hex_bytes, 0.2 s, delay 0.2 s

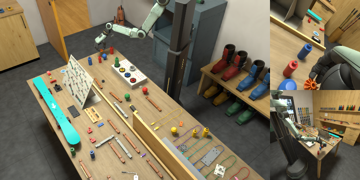R -354 1367 1962, 0 100 0, -92 0 -39, 27, tips 20 31 149, 31 77 150, 8 77 150, -13 52 67. Base. Camera 2298, 0 71 71, 100 0 0

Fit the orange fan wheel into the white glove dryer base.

9FF79F6D680F7FB8A7E48800800800800800800800800800800800800800800800
